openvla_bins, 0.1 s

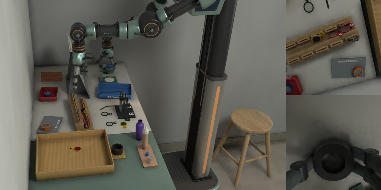R -227 -163 2358, -5 87 50, 94 21 -26, 46, tips 0 -33 145, 12 30 146, -12 31 146. L -295 -73 1758, -5 87 50, -15 48 -86, 126, tips 0 75 145, 12 -74 147, -12 -74 147. Base. Camera 1065, 6 -87 -50

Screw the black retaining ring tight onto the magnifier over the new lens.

128 128 129 129 129 129 64 128 128 128 128 128 128 128 128 128 128 128 128 128 128 128 255 128 128 128 128 128 128 128 128 128 128 128 128
